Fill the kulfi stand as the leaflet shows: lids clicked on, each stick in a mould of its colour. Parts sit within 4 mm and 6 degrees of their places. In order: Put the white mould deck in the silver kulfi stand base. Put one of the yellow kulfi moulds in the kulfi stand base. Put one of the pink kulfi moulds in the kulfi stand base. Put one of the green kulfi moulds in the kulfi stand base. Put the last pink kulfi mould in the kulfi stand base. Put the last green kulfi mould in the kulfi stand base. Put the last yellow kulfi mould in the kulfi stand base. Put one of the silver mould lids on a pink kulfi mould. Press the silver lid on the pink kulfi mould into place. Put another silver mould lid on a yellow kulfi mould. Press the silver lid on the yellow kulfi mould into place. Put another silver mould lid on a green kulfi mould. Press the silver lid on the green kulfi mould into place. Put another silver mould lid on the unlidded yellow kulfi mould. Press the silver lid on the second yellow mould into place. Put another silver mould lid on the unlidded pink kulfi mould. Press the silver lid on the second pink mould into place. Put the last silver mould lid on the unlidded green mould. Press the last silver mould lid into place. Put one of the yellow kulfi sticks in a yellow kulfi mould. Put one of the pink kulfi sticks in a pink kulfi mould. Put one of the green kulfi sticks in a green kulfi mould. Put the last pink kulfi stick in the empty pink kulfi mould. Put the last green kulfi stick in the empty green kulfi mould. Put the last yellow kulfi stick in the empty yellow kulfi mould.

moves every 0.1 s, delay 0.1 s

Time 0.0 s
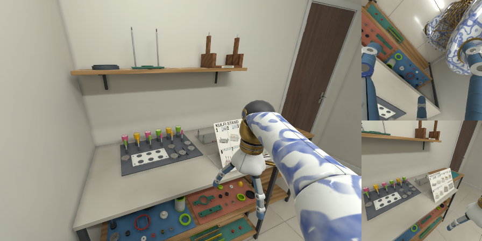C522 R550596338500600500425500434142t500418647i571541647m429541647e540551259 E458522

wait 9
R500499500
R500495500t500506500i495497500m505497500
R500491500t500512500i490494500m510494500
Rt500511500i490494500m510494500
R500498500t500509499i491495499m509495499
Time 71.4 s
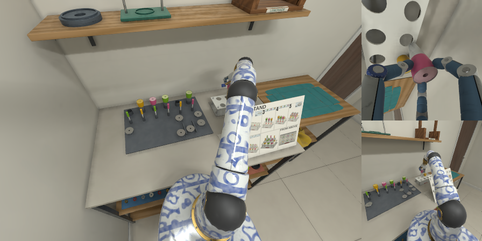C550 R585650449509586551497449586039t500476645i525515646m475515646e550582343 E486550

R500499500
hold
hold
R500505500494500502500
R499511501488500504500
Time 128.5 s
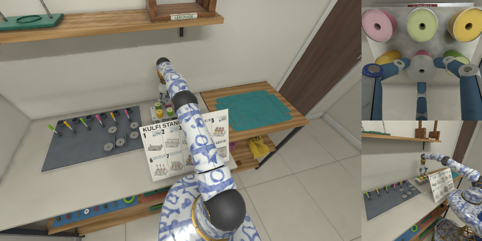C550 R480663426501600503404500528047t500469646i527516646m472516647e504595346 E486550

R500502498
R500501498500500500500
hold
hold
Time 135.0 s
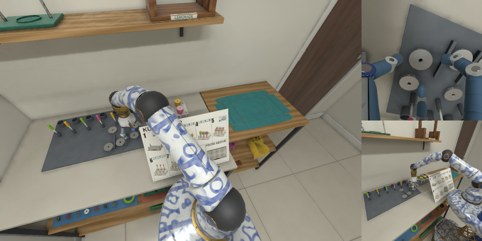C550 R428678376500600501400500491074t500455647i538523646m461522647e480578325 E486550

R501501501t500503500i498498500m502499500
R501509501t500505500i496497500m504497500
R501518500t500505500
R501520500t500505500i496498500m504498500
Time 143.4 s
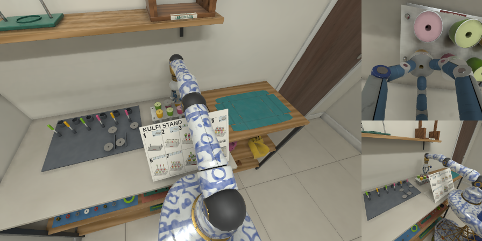C550 R495661430500600501401500512028t500480647i521512647m481511647e512600350 E486550

R500515500t500505500i495498500m505498500
R500518501t500505500i495497500m505498500
R499521501t500505500m505497500
R499522502t500506500
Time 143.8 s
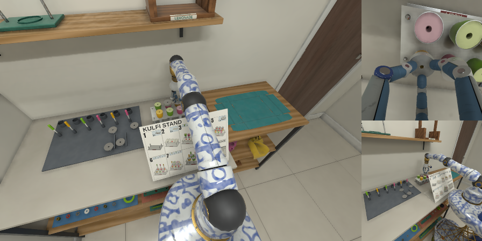C550 R495662431500600502401500512024t500482647i520513647m484510647e512600351 E486550

Rm506496499
R499517502t500507499m506496499
R498510502t500508499i494495499
R498502501t500508499m507495499
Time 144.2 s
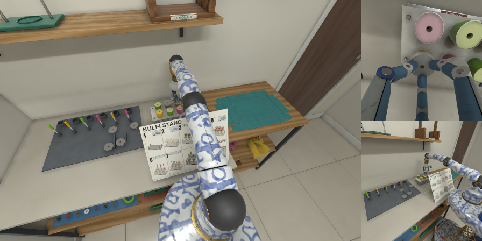C550 R495661431500600502401500512022t500484648i519512647m484510648e512599351 E486550

R500495501t500507499i494497499
R501494500t500506500i495498500m506497500
Rt500505500i496498500m506497500
Ri496498500m506497500
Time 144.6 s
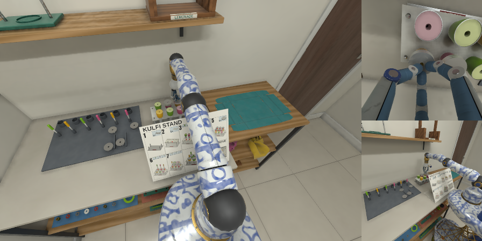C550 R495660430500600501401500512005t500494647i513508647m491505647e512601350 E486550

Ri495497500m505497499
R499498499t500496499i497498500m499500498
R497490497500502500500t500491499i503502500m494503498
R493483494500504500500t500486499i509505499m489506498
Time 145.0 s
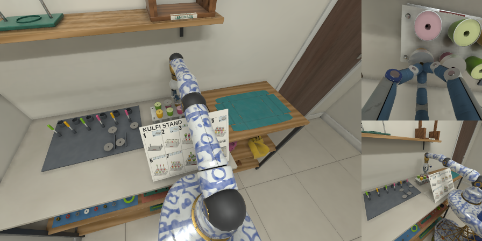C550 R495659430500600501401500512002t500492647i509505647m492505648e512600350 E486550

R485489486499506500500t500483500i514508500m486508500
R477499480499508500500t500482500i516509500m484509500
R478503480500506500500t500482500i517510500m483510500
R484503485t500482500i517510500m483510500
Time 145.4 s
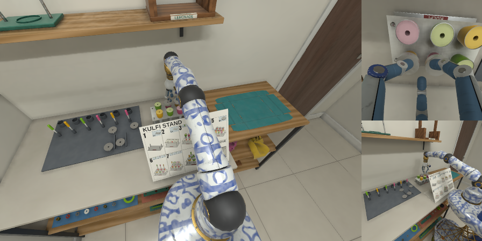C550 R488656424500600500402500521038t500472647i523513647m477513646e510589346 E486550

R492502492t500486500i513508500m486508500
hold
hold
R500500500
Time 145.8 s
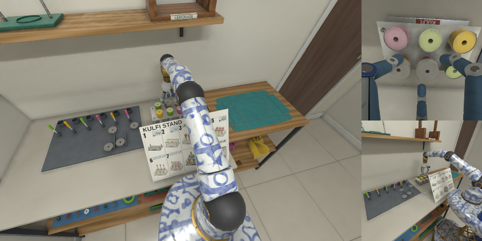C550 R485657421500600501403500522072t500456647i538522647m462522646e508583343 E486550

B500501500
B500506500
B500516500
B501528499
B501538499
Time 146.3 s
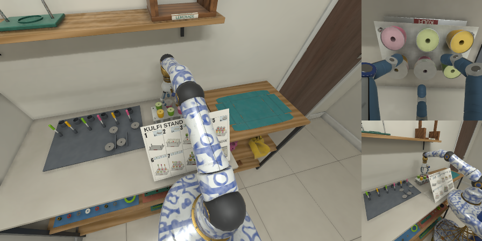C550 R484657421499600500403499522074t500455647i538523647m461523646e507584343 E486550

B501545499
B501548499
B501548499
B501544500
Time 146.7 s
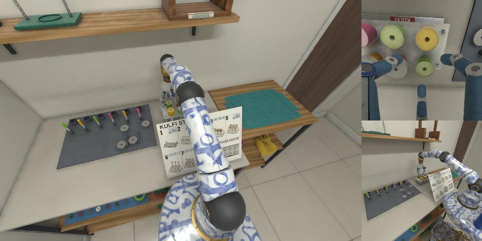C550 R484657421500600501403500522074t500455647i539523647m461523646e508584343 E486550

B501538500
B500530499
B500519499
hold
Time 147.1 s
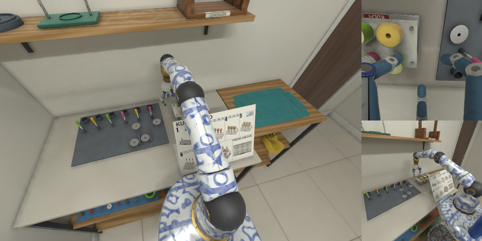C550 R485657421500600501403500522074t500455647i539523647m461523646e508584343 E486550

hold
hold
hold
hold
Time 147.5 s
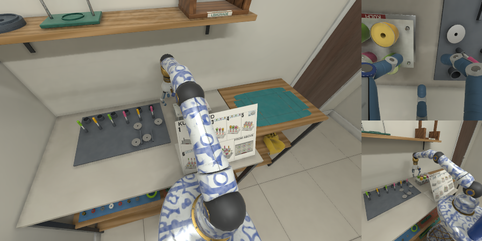C550 R484657421500600501403500522074t500455647i539523647m461523646e508584343 E486550

hold
R499501499
R492508493500503500500
R484516485500506500500
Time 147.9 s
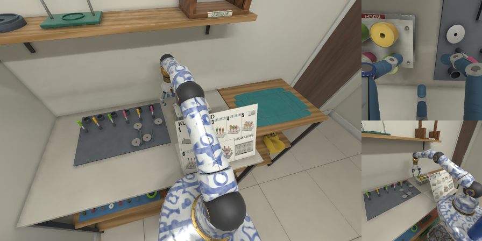C550 R484657421500600501403500522074t500455647i539523647m461523646e508584343 E486550

R476523479500508500500
R471528475500510500500
R469530474500511500500
R472527475499510500500
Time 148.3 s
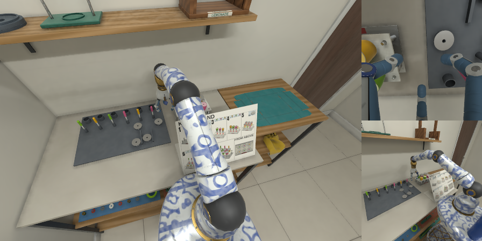C550 R475667413500600500406500533074t500455647i539523647m461523646e503580340 E486550

R478522481
R484516487500501500500
R492508493
hold
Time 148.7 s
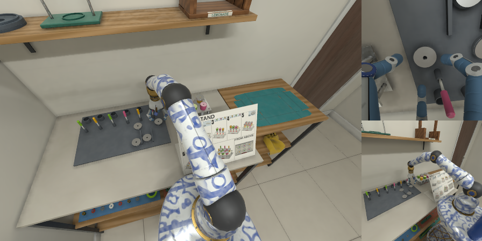C550 R465677404500600500409500542074t500455647i539523647m461523646e496581337 E486550

hold
R500499500
hold
hold
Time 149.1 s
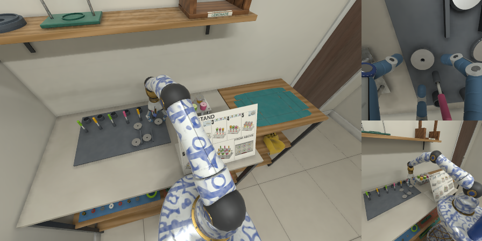C550 R464677404500600500409500542074t500455647i539523647m461523646e496581337 E486550

R499510499t500505500i496497500m504497500
R498520499500501500500
R498522500t500505500i496497500m504498500
R500518500t500506500i496498500m504498500
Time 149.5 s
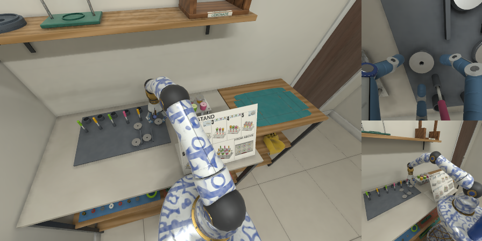C550 R463681403500600500409500542068t500459647i536521647m463521646e495583338 E486550

R501512499t500506500i496498500m504498500
R500506500t500506500i496498500m504498500
Rt500506500i496498500m504498500
R500500500t500506500i496498500m504498500
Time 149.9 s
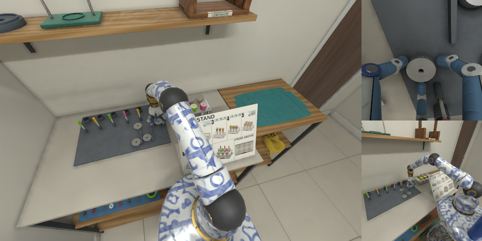C550 R463687403500600500409500542057t500465647i532518647m467519647e495586339 E486550

Rt500506500i496498500m504498500
Rt500501500i499499500m501499500
Rt500504499i496497499m504497499
Rt500507497i491494497m509495497
R500498500t500510496i488493496m512493496
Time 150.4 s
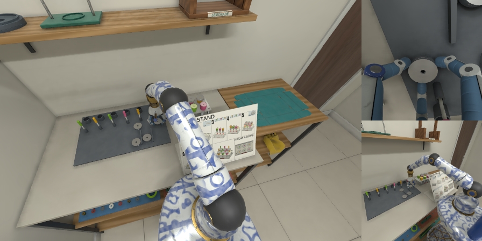C550 R463687403500600500409500542050t500470647i530517647m470518647e495586339 E486550

R501488500500501500500
R503476500501504500500
R510467502501510499500
R517464504502514498500
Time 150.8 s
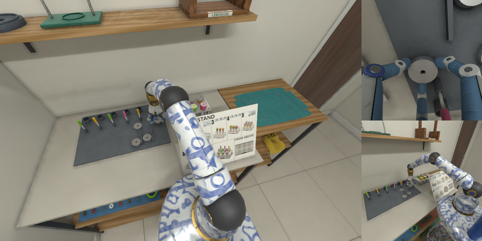C550 R464682403500600501411500545048t500471646i528517646m471517646e495583338 E486550

R526466506502516498500
R532470507502517498500
R536474509502517498500
R538478509503517498500
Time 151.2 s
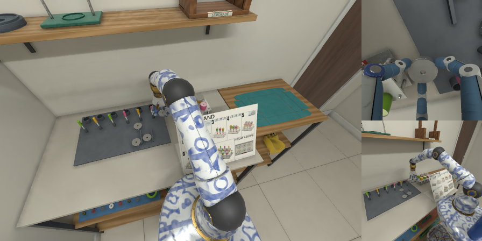C550 R474668406503600503423500564048t500471646i528517646m471517646e499573334 E486550

R540480509503517498500
R540480509503517499500
R539481509503516499500
R540481510503517498500
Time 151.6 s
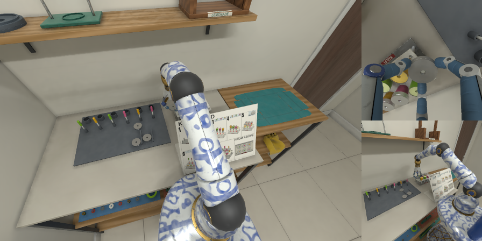C550 R491659410506600506442498581048t500471646i528517646m471517646e505567332 E486550

R539480510503517499500
R539481509503516499500
R538481508503515499500
R534483508503513499500
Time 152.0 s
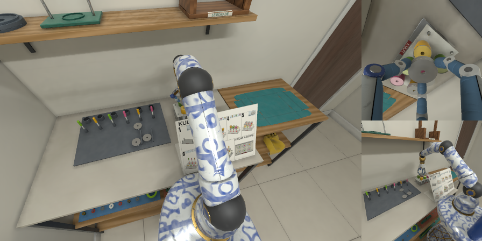C550 R508650414509599509464495593048t500471646i528517646m471517646e511564331 E486550

R527487507502508499500
R520491505501503500500
R511495503
hold
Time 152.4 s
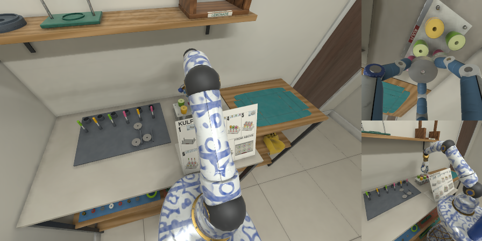C550 R521645417511599511476492597048t500471646i528517646m471517646e515562331 E486550

hold
hold
R498510497
R496520494i490492496
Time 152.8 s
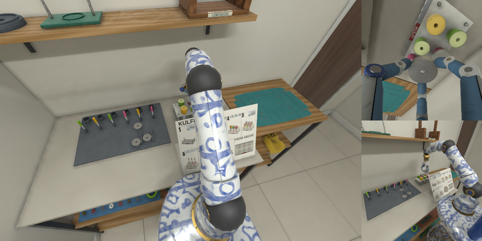C550 R522644417511599511476492597048t500471646i528517646m471517646e515562331 E486550

R497527495
R499530498
R500527500500500501500
R500521500
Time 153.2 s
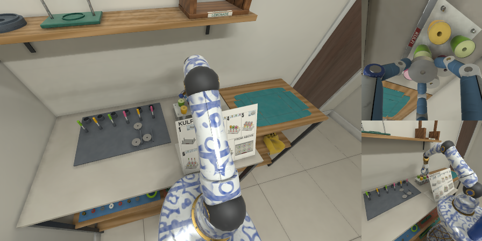C550 R520655416511599511476492597048t500471646i528517646m471517646e514564333 E486550

R500514500
R501509500
R503504502
R504501504499500502500
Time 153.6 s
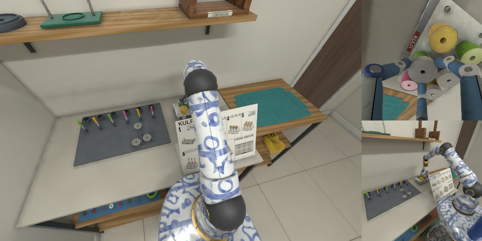C550 R521662416510599511476492597048t500471646i528517646m471517646e514567335 E486550

R504501504496500504500
R503503503494500506500
R502503502494500507500
R502503501494500506500
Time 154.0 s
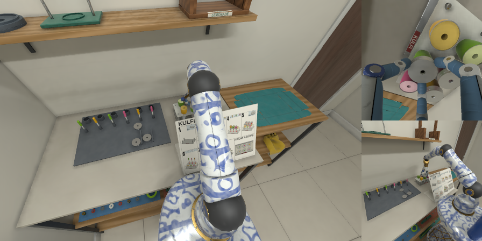C550 R522663417505600506476496597048t500471646i528516646m471517646e518570338 E486550

R500502500497500504500
R499502499
hold
hold
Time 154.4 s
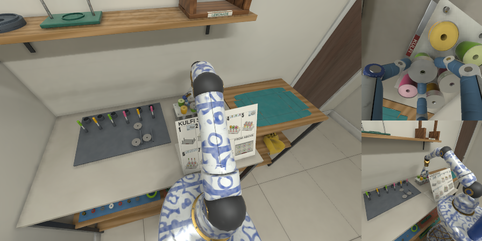C550 R522664417499600501477499597048t500471646i528516646m471517646e521573340 E486550

R500500500
hold
Rt500506498i492495497m508495497
R500500500t500502499i497498499m503498499
R500501500t500499500i501500500m499500500
R500500500t500499500i501501500m499501500
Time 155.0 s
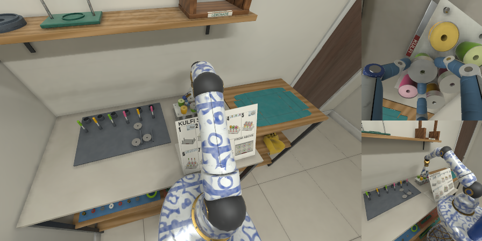C550 R522664417499600501477499597048t500470646i529517646m471517646e521573340 E486550

Rt500499500i502501500m498501500
R500497500t500498500i502501500m498501500
R500495500t500497500i503501500m497502500
R499490502499500499500t500495500i501501500m499501500
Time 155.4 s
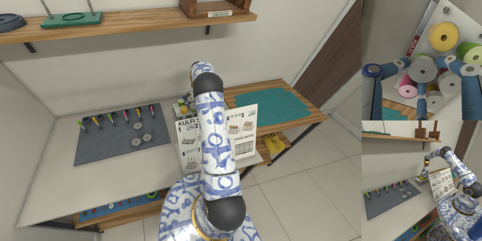C550 R522664417499600501477499597053t500468646i531518646m469518646e521573340 E486550

R499486503
R499490502m501499500
R500496501
hold
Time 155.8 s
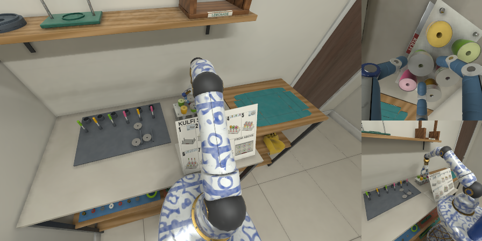C550 R521660418500600500476500597058t500463647i532519646m468519646e521573340 E486550

hold
R501499500t500503500i498499500m502499500
R501498500500500499500t500505500i496497500m504498500
R500499500m504498500
R500501500t500505500i496498500m504498500
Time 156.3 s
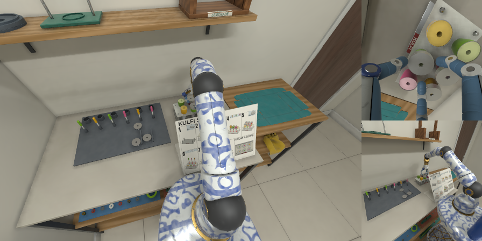C550 R522659418500600500477500597054t500466647i530518646m470518646e520573340 E486550

Rt500505500i496498500m504498500
R500501500t500505500i496498500m504498500
R500501500t500505500i496498500m504498500
R500502500t500505500i496498500m504498500
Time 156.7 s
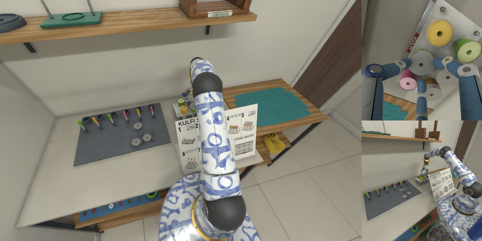C550 R522660418501600500477500597042t500472646i526515646m474515646e520573340 E486550

R500503500t500505500i496498500m503498500
R500504500t500505500i496498500m504497500
R500505500t500505500i496498500
R500507500t500505500i496498500m504498500
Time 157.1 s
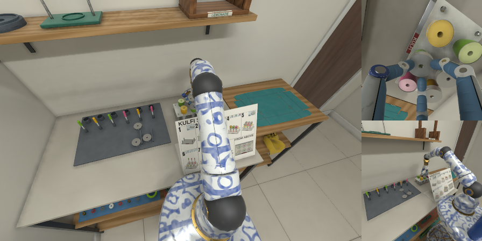C550 R522661418501600500477500597032t500478646i521513646m478513646e520574341 E486550

R500510500t500505500i496498500m504498500
R500515499t500505500i496497500
R500518500t500505500m504498500
R500521500t500505500m504497500e496508504
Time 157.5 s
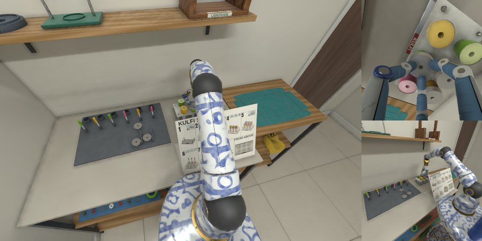C550 R522662419500600501476499597027t500482647i520513647m481511646e520574342 E486550

R500522501t500505500i496496500m504497500
Rt500506500
R500516501m504496500
R500510501m505496500
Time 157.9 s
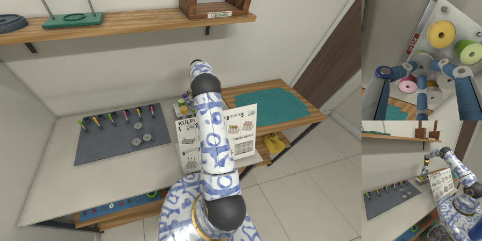C550 R522662419500600501477500597025t500483647i520513647m482511647e519575343 E486550

R499502502t500507499i500497499m505497500
R499495502t500507499m505497500
R499494502t500506500i502500500m505497500
Rt500505500m505497500
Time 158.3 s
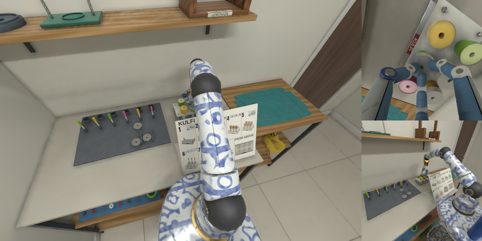C550 R522661418500600499477501597014t500489647i518511646m488507647e520574340 E486550

Rt500505500m505497500
Rm505497499
R500498499t500501499i499499499m501499498
R498488498500497500500t500487502i507504501m490505501
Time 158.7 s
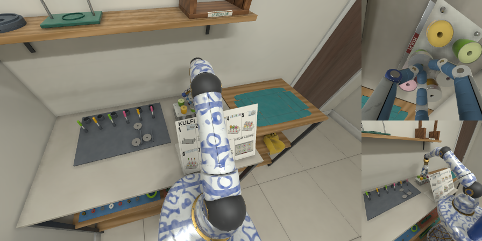C550 R522660418501600500477500597009t500494647i519511647m493505648e519573340 E486550

R493479495500494500500t500468503i523513502m469517502
R480483486500489500500t500452500i533519500m457525500
R468493476500485500500i528516499m463521498
R462503472500483500500t500473496
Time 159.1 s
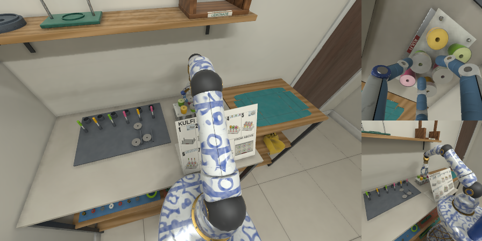C550 R517654415500600500467500595060t500465650i537521649m469518650e518569337 E486550

R461509470499482500500
R460512470499482500500t500494499
R460513471500482500500
R460513471500482501500
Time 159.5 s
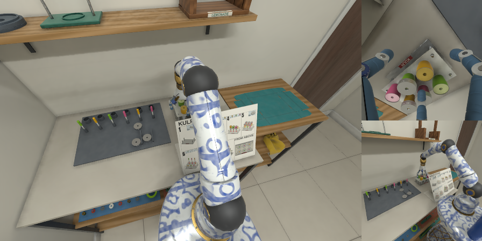C550 R501657403501600500444500583107t500438647i553530647m447531647e512561329 E486550

R461512471499482501500
R461513470499482500500
R460513471500483500500
R461512471500483500500
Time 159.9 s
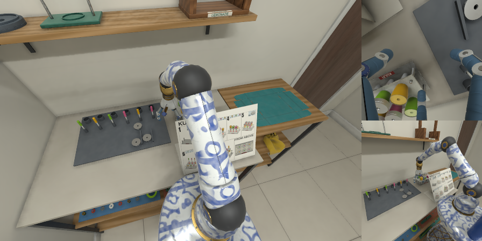C550 R483663390500600500424500564108t500438647i554531647m446531647e506558324 E486550

R461512471499482500500
R461513471499482500500
R461514471500483501500
R463514473500485501500
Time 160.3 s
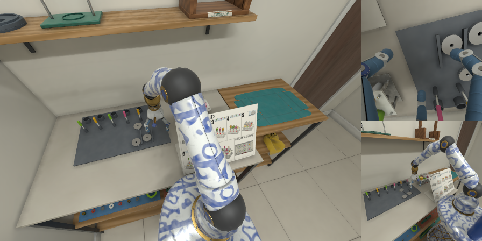C550 R466668378501600500409501542108t500438647i554531647m446531647e500558321 E486550

R467514476500488500500
R476515483500493500500
R486515490
R495509496
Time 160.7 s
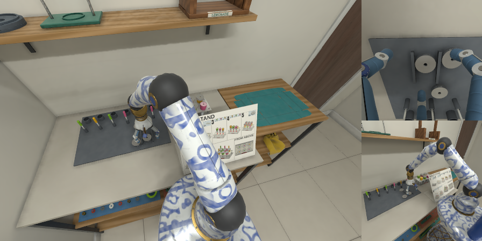C550 R452675368501600500403501525108t500438647i554531647m446531647e493561319 E486550

hold
hold
hold
R500508499
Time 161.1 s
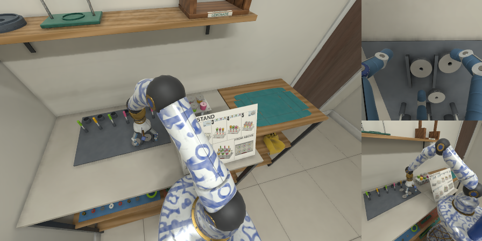C550 R451677366500600500403500525108t500438647i554531647m446531647e491562320 E486550

R501516499e494508503
R501518500e493509504
R500515500e495508505
R500511500e497506504
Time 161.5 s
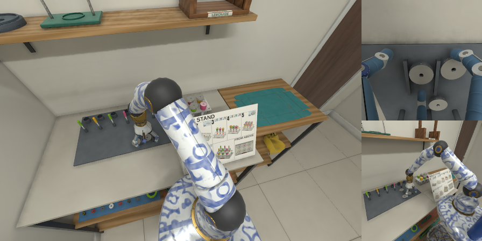C550 R451683366500600500403500525108t500438647i554531647m446531647e489565321 E486550

R500509500e498505503
R501506500e498503502
R501503499e499501500
R501501495e500498498
